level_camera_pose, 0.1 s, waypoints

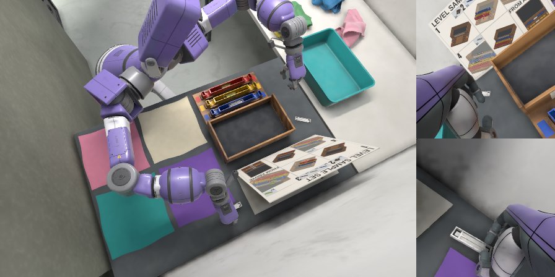R 112 914 0, 1 100 -1, 44 -2 -90, 6, tips 18 32 107, 18 60 108, 6 45 64, -10 42 58. L 368 801 526, 5 100 3, -41 0 91, 14, tips 17 -26 106, 17 -67 108, 6 -44 74, -10 -40 66. Base. Camera 933, 4 95 32, 100 -4 0
R528729250501600499544498410006t500500500i500500500m500500500r500500500 L592700381505600503459500591014t500500500i500500500m500500500r500500500 B500500500

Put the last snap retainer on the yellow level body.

R528726250500600499545499410000t500503498i501496498r500499501 L592700381505600503458500591015i500499500m500500499
